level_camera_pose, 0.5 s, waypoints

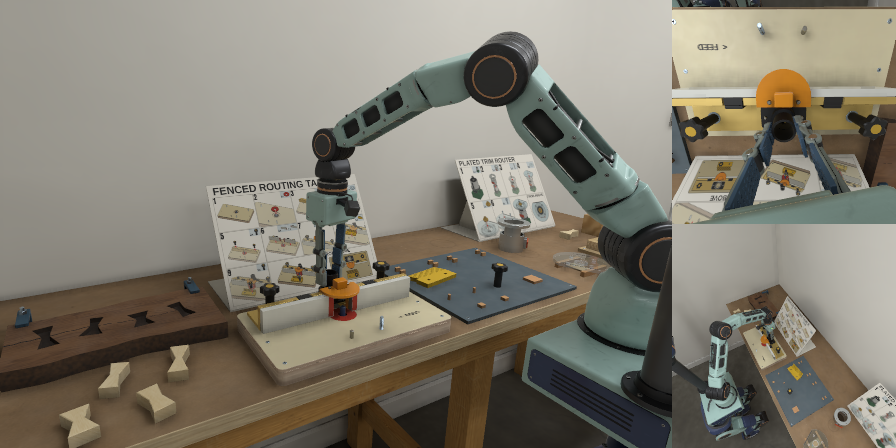R -7 378 920, -2 100 0, -71 -1 -71, 35. Base. Camera 474, 1 28 96, 100 -2 0
R498594480498600500429499429035 B500500500

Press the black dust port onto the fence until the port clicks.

R498593480499600500429499429001
